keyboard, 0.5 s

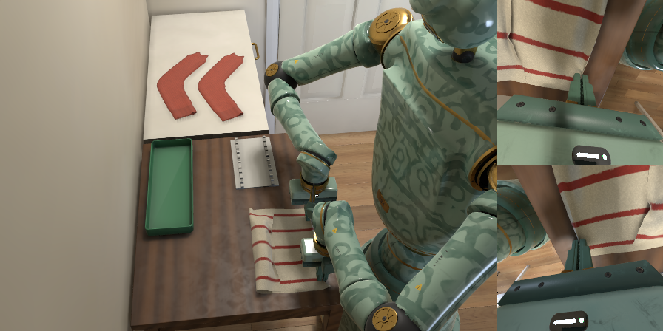R 149 993 790, 1 100 0, -100 1 -7, 2. L 162 993 613, -1 100 1, 100 1 7, 2. Base. Camera 1006, -1 71 70, 100 1 0

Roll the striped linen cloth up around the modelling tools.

R> a1 r1 z2 L> z3
